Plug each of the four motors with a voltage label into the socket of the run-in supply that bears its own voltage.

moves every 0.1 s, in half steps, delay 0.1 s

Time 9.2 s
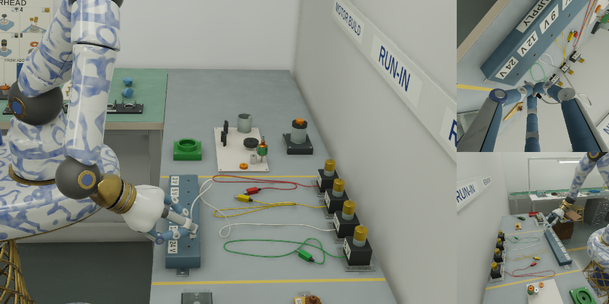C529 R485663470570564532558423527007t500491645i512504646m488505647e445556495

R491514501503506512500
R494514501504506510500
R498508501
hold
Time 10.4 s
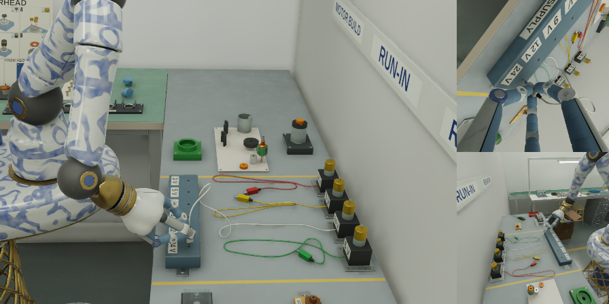C529 R484667470567567530564426523007t500491645i512504646m488505647e446556496

R500508500
R500506500
R500506500
Rt500504498
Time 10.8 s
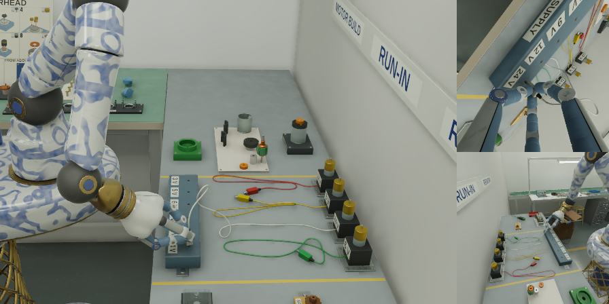C529 R484668470567567530563426523007t500491645i512504646m488506647e447557494

hold
hold
hold
R503504501498500501500t500509495i483493490m518491489
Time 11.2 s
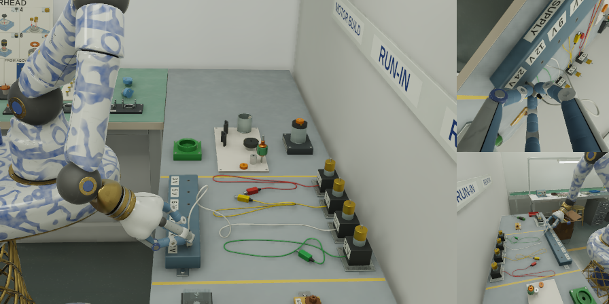C529 R483668470567567530563426523007t500492645i512505646m488506647e447558494

R503504501498500504500t500514492i477489485m524487484
R501506502i477489484m524487483
R501506502499500503500
R504510502
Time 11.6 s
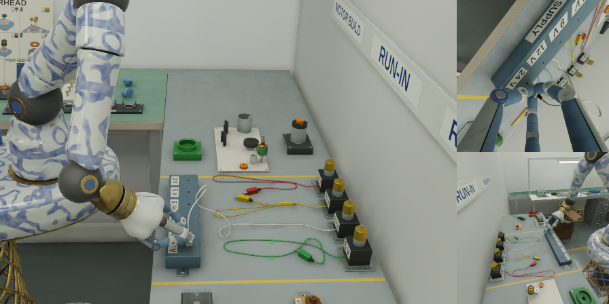C529 R483669470566569530565427524005t500493644i511504645m489505646e447557495

R507514503i477490485
R507516503
R507516503t500511493
R507514503
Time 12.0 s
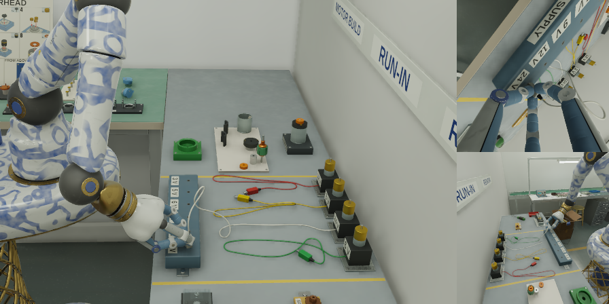C529 R483670470566569530565428524005t500494644i511505645m489506646e448558494

hold
hold
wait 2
R507502503
R507494503
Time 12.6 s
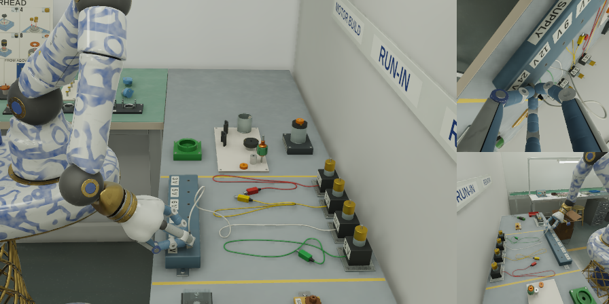C529 R483671470566569530565428524005t500494643i511505646m489507646e448559494

R507494503
Rt500514492m523489485
hold
Rt500515491i477492486
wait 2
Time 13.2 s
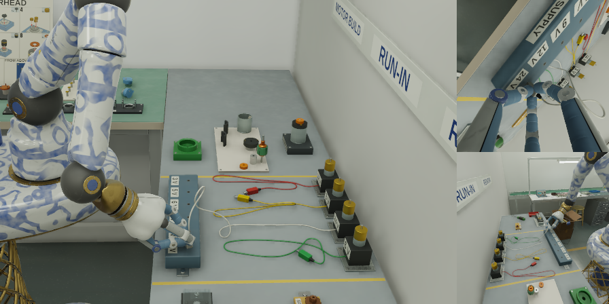C529 R484670470565570529566428524005t500492644i512503645m489504646e448558495

Rt500508496i488496494m512495494
R504500502t500500501i499500500m501500500
Rt500499500i501500500m499500500
R506502501t500498500i501501500m499501500
Rt500498499i501501499m499501499
Rt500497500i502502500m498502500
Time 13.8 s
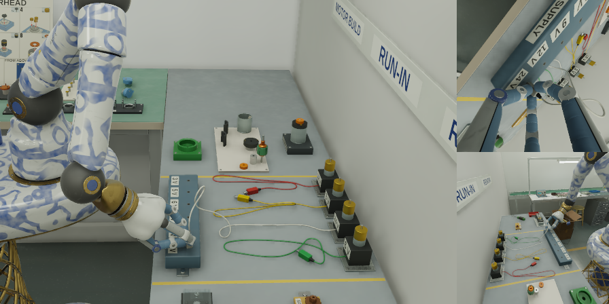C529 R484670470566569530565428524009t500491645i514503646m487505647e448558495

Rt500492501i504505500m496504500
Rt500490502i504507501
Rt500489503i502505501
R500498500i502503501m498502500
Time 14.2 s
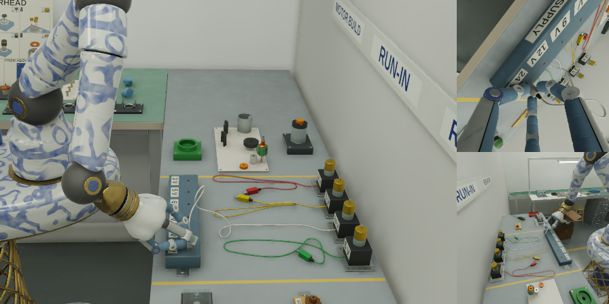C529 R484670470566569530565428524019t500484645i517508646m484508646e448558495

R494496499
R491490496t500496501
R491474496500500504500t500496501
R492456498499502510500t500499500
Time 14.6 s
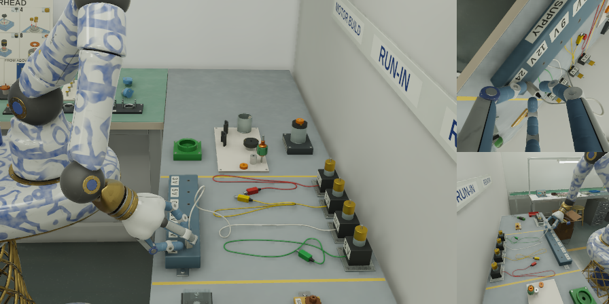C529 R483669470566569530565428524026t500479646i518510647m482510646e447557495

R495436503498506520500t500501500
R498420508499512532500t500502500
R504414518497514537500
R513418528497514537500
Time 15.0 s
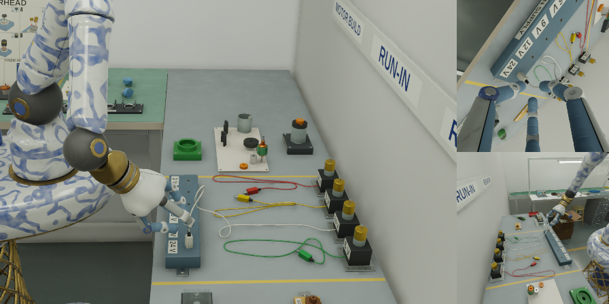C529 R482656470557578526576438521026t500478647i518510647m482510646e436547507

R523428540497514537500
R534440550496514538500
R543456561496514538500
R549472566497514537500e521504537
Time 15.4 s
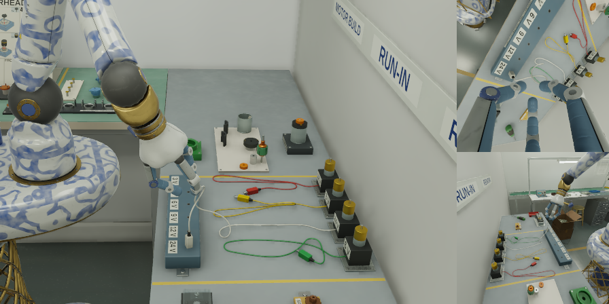C529 R486641478537591519591461513026t500479647i518510647m482510646e421540519

R551488570499516536500e550514542
R552500571497516537500
R552510571497514537500
R552518569499514536500
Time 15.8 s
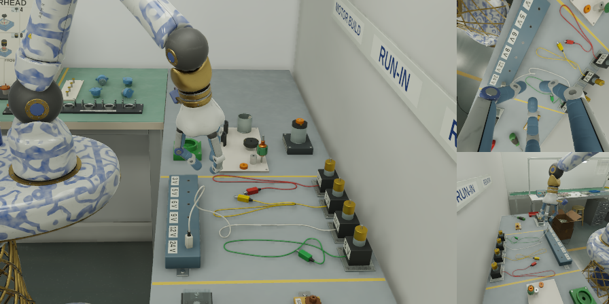C529 R496638492513598514599487503026t500479647i518510647m482510646e429542528

R551526567499514536500
R550534565499514536500
R546542563498514534500
R543548558498514534500
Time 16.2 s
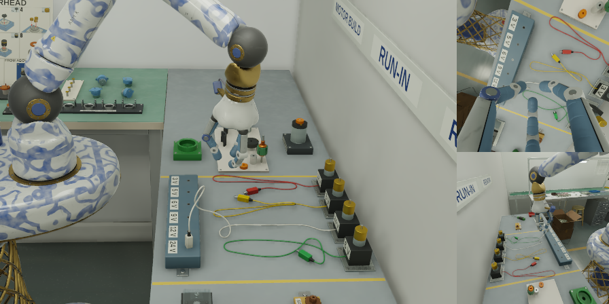C529 R507643507487598512599514493026t500479647i518510647m482510646e449553538

R541554554498514534500
R539560551498514534500
R534566543501514535500
R527570535500514533500
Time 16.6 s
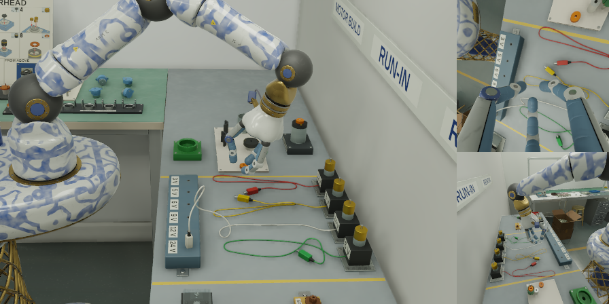C529 R515654519463592513590539482026t500479647i518510647m482510646e467572542

R519570526500510523500e550590493
R511562517500506512500
R504544507
R503528501
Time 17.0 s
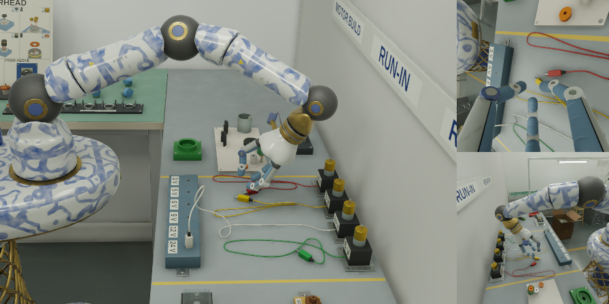C529 R519668525448584515580555476026t500479647i518510647m482510646e478591540

R501512502
R500504500
hold
hold
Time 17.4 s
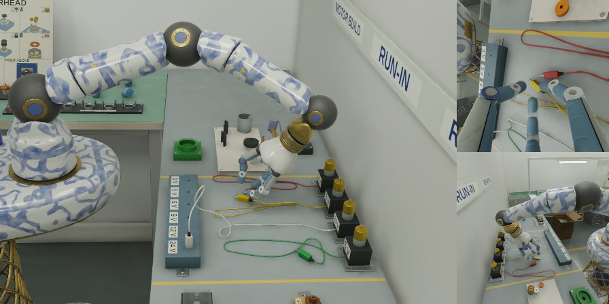C529 R519672525448584516580555476026t500479647i518510647m482510646e479593540

R500500500
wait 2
R494508499
R489514497
R489516497
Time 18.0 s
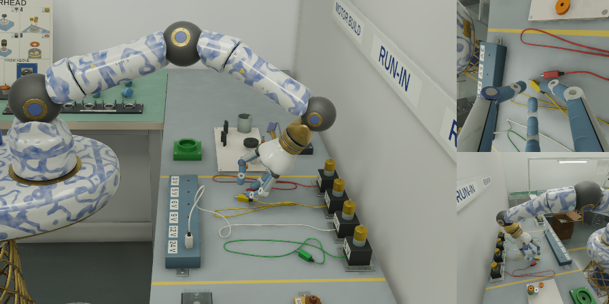C529 R518674525448584516580554476026t500479647i518510647m482510646e479593540

R494518499
R499518498
R500518500t500502500i498499500m502499500
R501514502t500504498i495498498m504498498
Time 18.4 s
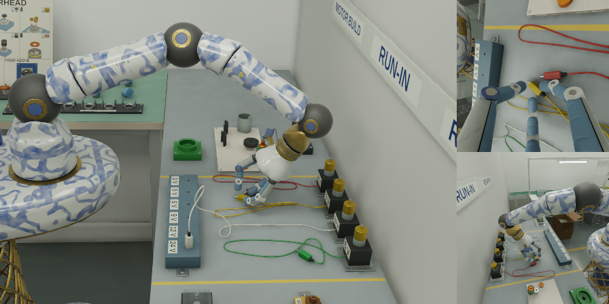C529 R517677525448584516580554476026t500479647i518510647m482510646e479593541

R501510502t500502500i498499500m501500500
hold
hold
R500500500t500502500i499499500m501499500
Rt500505500i496498500m503498500
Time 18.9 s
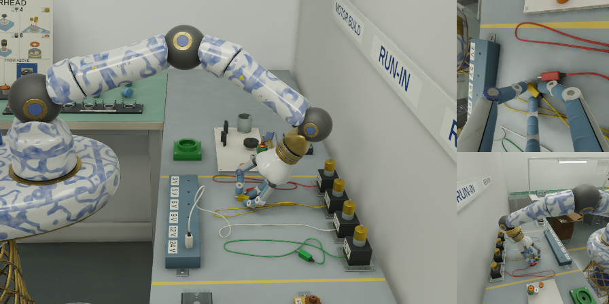C529 R517679525448584516580554476021t500481647i516509646m484509646e480595540

Rt500505500i496498500
R498500501t500504500i496498500m503498500
Rt500501500i499500500m502499500
Rt500503498i496498497m504498498
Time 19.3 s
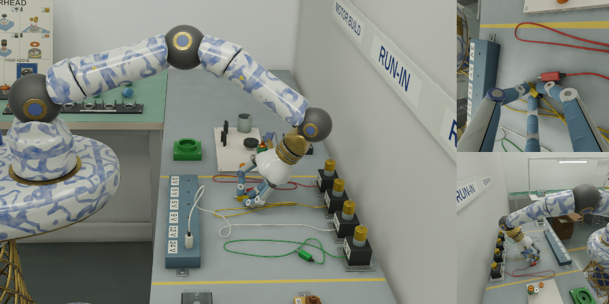C529 R517679525448584516580554476013t500487647i513507647m486507646e480595541

R500498500t500505497i492496495m508496496
R500494500t500507496i490494494m510495494
R500488500m509496495
R500480500499502498500i491496496
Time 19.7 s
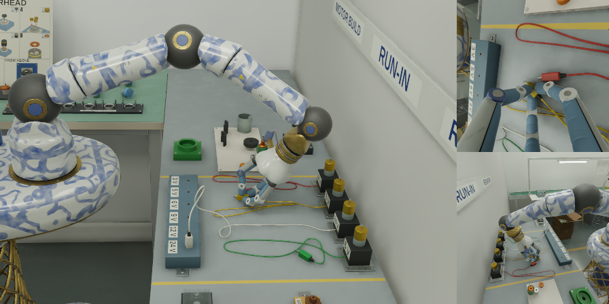C529 R517678525448584516580554476008t500490644i512505645m487505645e480594541

R498472501495504496500t500503499i491497496
R496466500490508492500
R494464501484512486500
R492464505478514481500
